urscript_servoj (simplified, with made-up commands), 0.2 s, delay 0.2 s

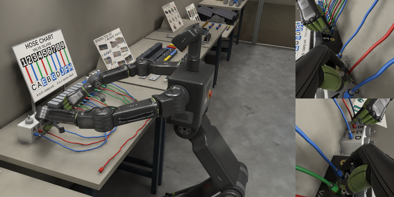R joints 84 2 -96 54 80 -28 -43, 672 111 912, 64 -1 -76, 5 100 3, 13, tips 16 27 125, 15 65 125, 6 43 74, -10 40 66, -21 39 59. L joints 81 46 -88 48 135 -58 -115, 657 332 900, 52 -3 -85, 0 100 -4, 0, tips 17 -38 124, 16 -55 126, 7 -45 64, -10 -42 57, -22 -41 51. Torso joints 392. Base. Camera -312 1544 1804, 31 -85 -43, -93 -36 5
right: servoj([1.4650, 0.0393, -1.6756, 0.9451, 1.4031, -0.4854, -0.7492])
right: rq_move(221)
right: set_thumb([0.016, 0.027, 0.125])
right: set_index([0.015, 0.065, 0.125])
right: set_middle([0.006, 0.043, 0.074])
right: set_ring([-0.010, 0.040, 0.066])
right: set_little([-0.021, 0.039, 0.059])
left: servoj([1.4127, 0.7967, -1.5436, 0.8363, 2.3510, -1.0086, -2.0020])
left: rq_move(255)
left: set_thumb([0.017, -0.038, 0.124])
left: set_index([0.016, -0.055, 0.126])
left: set_middle([0.007, -0.045, 0.064])
left: set_ring([-0.010, -0.042, 0.057])
left: set_little([-0.022, -0.041, 0.051])
set_torso([0.392])
set_base([0.000, 0.000, 0.0000])

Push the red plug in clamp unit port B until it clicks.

right: servoj([1.5529, 0.2201, -1.7272, 1.3428, 0.9267, -0.6255, -0.0892])
right: rq_move(223)
right: set_thumb([0.016, 0.028, 0.125])
right: set_index([0.015, 0.067, 0.125])
right: set_middle([0.006, 0.044, 0.074])
right: set_little([-0.021, 0.040, 0.059])
left: servoj([1.4130, 0.7958, -1.5415, 0.8332, 2.3497, -1.0133, -2.0018])
left: rq_move(217)
left: set_thumb([0.015, -0.027, 0.124])
left: set_index([0.015, -0.067, 0.125])
left: set_middle([0.007, -0.045, 0.071])
left: set_ring([-0.010, -0.040, 0.066])
left: set_little([-0.021, -0.039, 0.059])
